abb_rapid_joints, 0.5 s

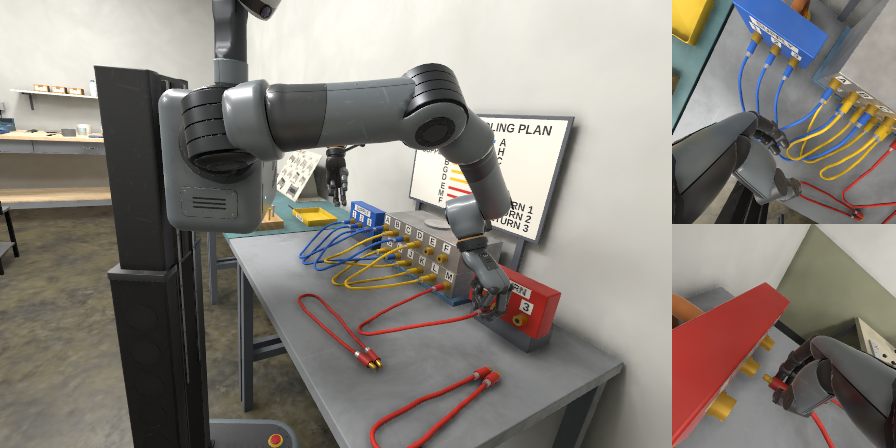R joints 102 28 -120 68 -86 69 -56, 617 -85 903, -1 11 -99, 42 -90 -10, 10, tips 16 34 123, 25 61 125, 6 60 124, -14 43 56. L joints 79 140 -104 129 -56 66 -93, 317 317 1052, 11 -86 -49, 5 -49 87, 47, tips 17 -15 124, 26 -79 124, 6 -79 124, -13 -40 67. Torso joints 687. Base. Camera 226 -708 1279, 7 95 -30, 100 -5 8
T_ROB_R: MoveAbsJ [101.8,28.0,-120.4,67.5,-86.4,69.1,-55.9], vmax, fine, tool0;
T_ROB_R: g_MoveTo 10.2;
T_ROB_R: Set_thumb [16.3,33.7,123.4];
T_ROB_R: Set_index [24.7,60.6,124.7];
T_ROB_R: Set_middle [5.6,60.4,124.1];
T_ROB_R: Set_ring [-13.6,43.1,56.2];
T_ROB_L: MoveAbsJ [79.4,140.3,-103.5,129.3,-56.2,66.5,-92.8], vmax, fine, tool0;
T_ROB_L: g_MoveTo 47.2;
T_ROB_L: Set_thumb [16.9,-15.0,123.7];
T_ROB_L: Set_index [26.4,-78.5,124.4];
T_ROB_L: Set_middle [5.6,-79.0,124.4];
T_ROB_L: Set_ring [-13.1,-40.1,66.7];
Set_torso [687.2];
Set_base [0.0,0.0,0.0];

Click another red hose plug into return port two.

T_ROB_R: MoveAbsJ [100.4,25.8,-119.7,62.2,-85.6,69.8,-58.9], vmax, fine, tool0;
T_ROB_R: g_MoveTo 0.0;
T_ROB_R: Set_thumb [20.8,65.8,108.9];
T_ROB_R: Set_index [22.7,41.9,117.0];
T_ROB_R: Set_middle [5.6,44.1,116.0];
T_ROB_R: Set_ring [-13.5,43.2,56.1];
T_ROB_L: MoveAbsJ [79.4,140.2,-103.5,129.3,-56.2,66.5,-92.9], vmax, fine, tool0;
T_ROB_L: g_MoveTo 47.3;
T_ROB_L: Set_thumb [17.0,-15.3,123.7];
T_ROB_L: Set_index [26.1,-78.2,124.4];
T_ROB_L: Set_middle [5.6,-78.5,124.4];
T_ROB_L: Set_ring [-13.3,-40.3,66.3];
Set_base [0.2,0.0,0.0];
